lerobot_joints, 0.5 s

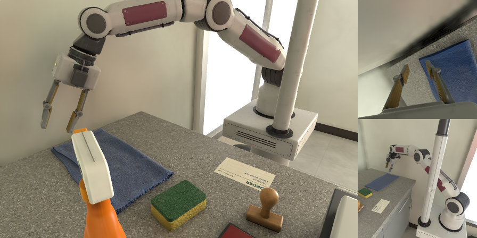R joints -65 53 47 0 53 85, 358 727 991, 19 41 -89, -29 -84 -45, 51. Camera -245 955 1269, 57 -70 -42, -77 -64 1
{"j1.pos": -65.1, "j2.pos": 53.2, "j3.pos": 47.2, "j4.pos": 0.1, "j5.pos": 52.6, "j6.pos": 84.6, "grip.pos": 36}

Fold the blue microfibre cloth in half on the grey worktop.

{"j1.pos": -65.1, "j2.pos": 37.2, "j3.pos": 66.2, "j4.pos": 0.1, "j5.pos": 49.8, "j6.pos": 84.6, "grip.pos": 54}
